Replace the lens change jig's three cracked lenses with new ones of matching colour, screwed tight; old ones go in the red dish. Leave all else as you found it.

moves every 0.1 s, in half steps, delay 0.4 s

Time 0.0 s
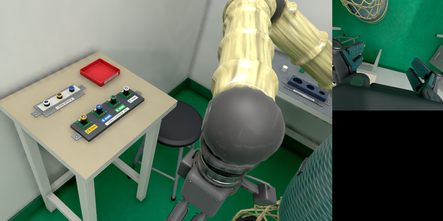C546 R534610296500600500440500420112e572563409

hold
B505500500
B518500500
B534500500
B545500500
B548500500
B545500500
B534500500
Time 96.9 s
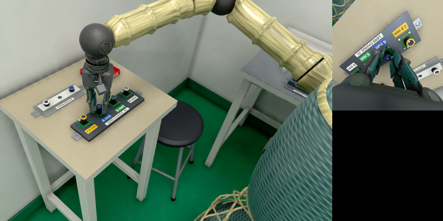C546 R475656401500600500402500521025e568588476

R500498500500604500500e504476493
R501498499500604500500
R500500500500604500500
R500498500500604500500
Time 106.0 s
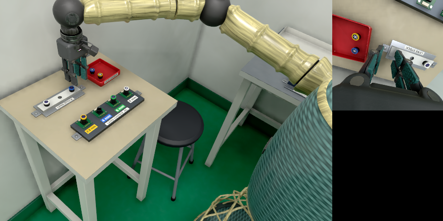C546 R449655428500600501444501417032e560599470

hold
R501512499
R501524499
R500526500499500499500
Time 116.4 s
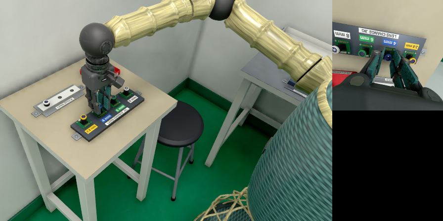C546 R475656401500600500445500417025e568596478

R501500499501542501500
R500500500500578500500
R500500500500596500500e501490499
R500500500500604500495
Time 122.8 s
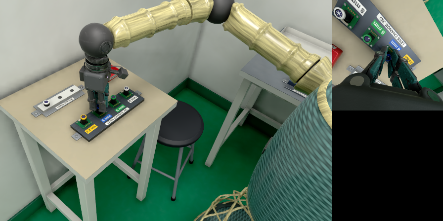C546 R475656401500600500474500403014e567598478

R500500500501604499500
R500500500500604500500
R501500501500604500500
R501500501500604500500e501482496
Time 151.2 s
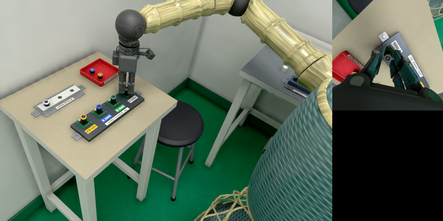C546 R495656427500600500484500401025e591597498

R500500500500604500500
R501500499500604500500
R501498499500604500500
R500500500500604500500e503484497
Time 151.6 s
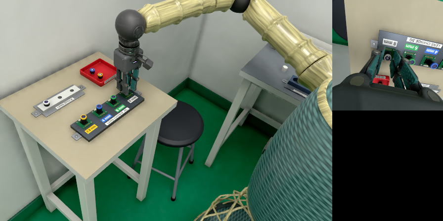C546 R495656427500600501419501442025e591593498

R499500499500606500500
R500500500500606500500
R500498500500604500500
R501498499500604500500
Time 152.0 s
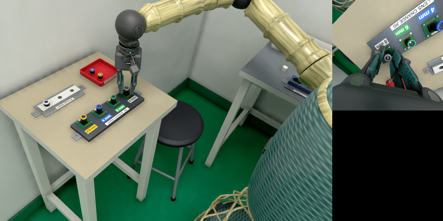C546 R495656427500600500401500516025e591589497

R499498499501604501500e503478494
R499500499500604500500
R500500500500606500500
R500498500500604500500
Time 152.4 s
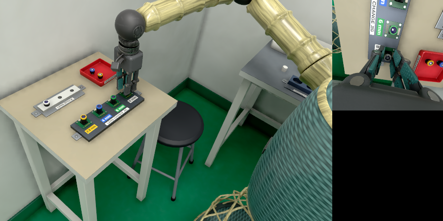C546 R495656427501600500442500581025e592583495

R501498499500604500500
R500500500500604500500e503472489
R500500500500604500500
R500500500500604500500
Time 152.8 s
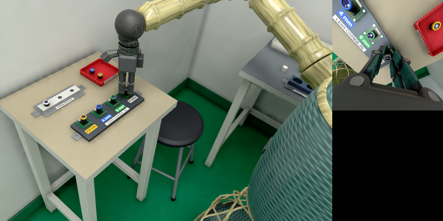C546 R495656427500600500527500596025e592577493

R501498499501604501500
R500498497500602500500e500470483
R500500500500590500500
R499500501500566500485
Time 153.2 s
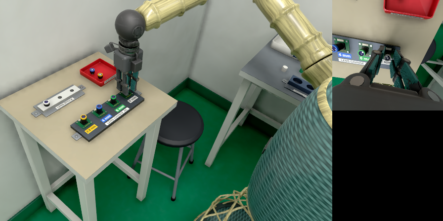C546 R495657427500600500587500549025e592570490

R500498500500512500500
R501498499500458500500
R500502500500420500500
R500502500500402500500
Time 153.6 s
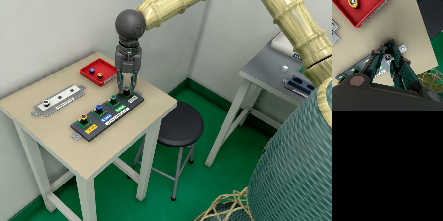C546 R495657427500600500600500491025e593564486

R500502500500396500495
R500502500500394500500e497542520
R500502500500392500500
R500502500500392500500
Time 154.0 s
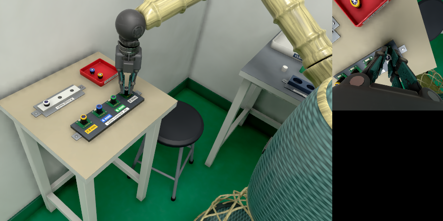C546 R495656427500600500597500526014e593568489

R500502500500394500500
R500502500500394500500
R500502500500394500500e500534514
R500502500500394500500
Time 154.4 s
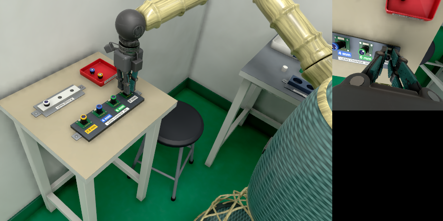C546 R495656427500600500550500587014e592576492

R500502500500394500500
R500502500500394500500e497530509
R500502500500394500500
R500502500500394500500
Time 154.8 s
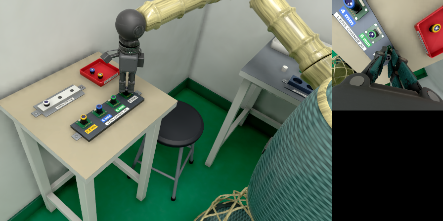C546 R495656427500600500474500597014e592582495

R500502500500394500500
R500500500500394500500e499526507
R500500500500394500500
R500500500500394500500
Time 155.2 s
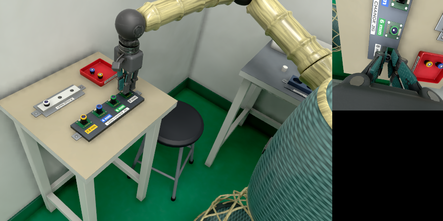C546 R495656427500600500413500549014e591588496

R500500500499394501500e497528506
R500500500499394501500
R500500500499396501500
R500500500500396500500
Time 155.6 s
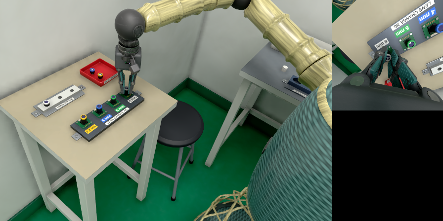C546 R495656427501600500404501473014e591592497

R500500500500394500500
R500500500500398500500e497524503
R500500500500412500500
R500500500500430500500
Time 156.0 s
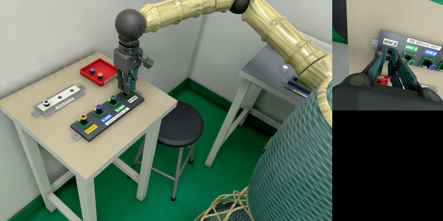C546 R495656427500600500451500413014e591596498

R500500500500458500500
hold
hold
hold
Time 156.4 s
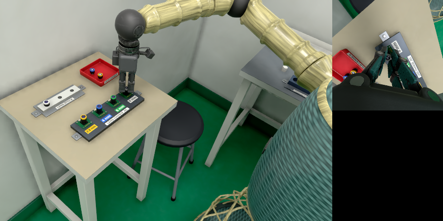C546 R495656427500600501526501403014e590600499

R500502500500528500511
R501502499500560500500
R501500499500584500500
R499498499500598500500e501488499
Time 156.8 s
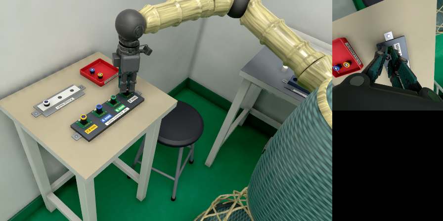C546 R495656427500600501532501405014e590600499

R499498499500602500500
R500502500500604500500
R500500500500604500500
R501498499500606500500e501488499
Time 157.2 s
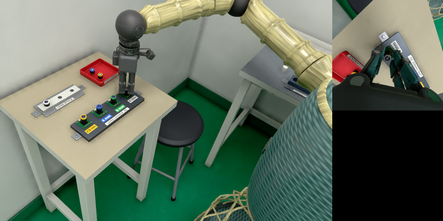C546 R495656427500600501484501401025e591597498

R500498500499606501500
R500500500499604501500
R500500500500604500500
R499498499500604500500
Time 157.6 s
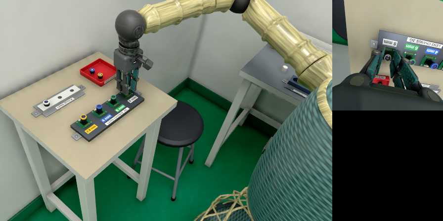C546 R495656427500600501419501441025e591594498

R500500500500604500500
R503500500500604500500e503480494
R501498499500604500500
R499500499500604500500
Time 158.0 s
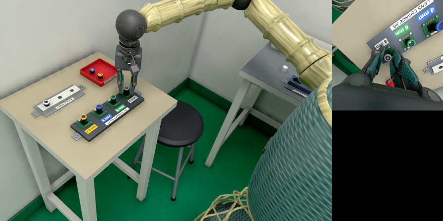C546 R495656427500600500403500526025e591589497

R499498499500604500500
R501500499500604500500e503478494
R500500500500606500500
R500500500500604500500
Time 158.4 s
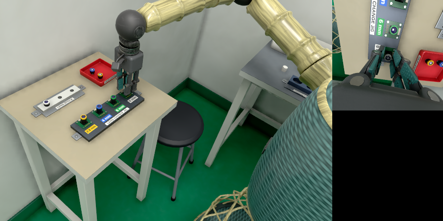C546 R495656427500600501442500581025e592583495

R500498500500604500500
R500498500500604500500e504472490
R500500500500604500500
R500500500500604500500
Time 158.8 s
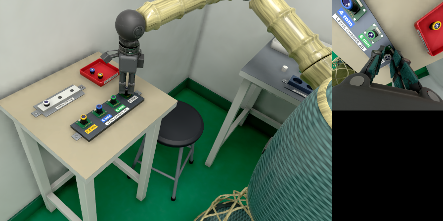C546 R495657427500600500517500599025e592578493

R500498497501604501500
R500498497500602500500e501468484
R500500500500590500500
R499500501500566500485
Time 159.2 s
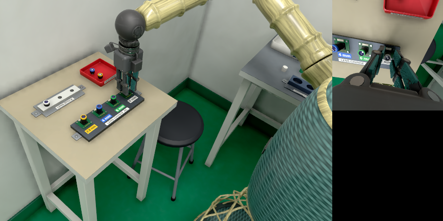C546 R495657427501600500582500558025e592571490

R500498500500512500500
R500498500500458500500
R500498500500422500500
R500498500500402500500e499540521
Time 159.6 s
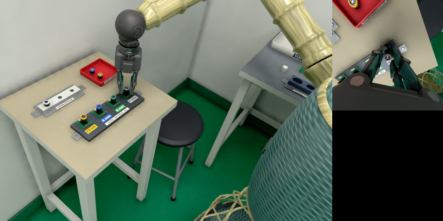C546 R495657427500600500600500491025e592564487

R500498500500396500495
R500498500500394500500
R501498499500396500500
R501498499500396500500
